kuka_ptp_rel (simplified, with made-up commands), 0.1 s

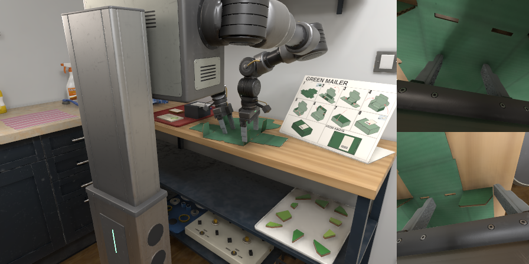R joints 83 13 -111 99 -67 -20 84, 491 -101 47, 16 0 -99, -99 -1 -16, 110. L joints 68 13 -88 67 -63 -5 48, 565 47 17, 0 -34 -94, 100 0 0, 72. Torso joints 851. Base. Camera -510 -540 429, 77 55 -33, 58 -82 -3

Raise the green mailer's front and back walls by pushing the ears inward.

R: PTP_REL {A1 0.88, A2 -0.01, A3 -0.16, A4 -0.29, A5 0.13, A6 1.00, A7 -0.24}
L: PTP_REL {A1 -0.04, A2 -0.10, A3 -0.06, A4 -0.29, A5 0.08, A6 0.10, A7 -0.16}
L: GRIP(73.2)
